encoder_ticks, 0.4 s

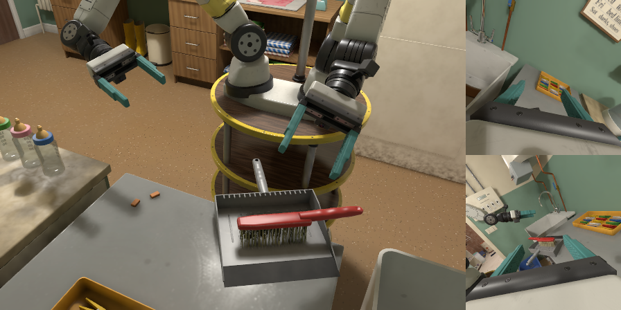R joints 54 29 21 107 57 81 58, 550 -227 1105, 31 93 -20, 90 -36 -24, 95. L joints -5 8 -13 136 164 32 21, 651 192 1113, 92 -8 -38, 4 -95 29, 88. Camera 1152 246 1475, -74 -30 -60, -40 92 4
2664,2375,2287,3270,2696,2965,2703,95,1988,2140,1904,3591,3914,2409,2284,88

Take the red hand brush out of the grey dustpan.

2647,2376,2293,3273,2686,2951,2696,95,1660,2183,1568,3600,3904,2423,2351,88
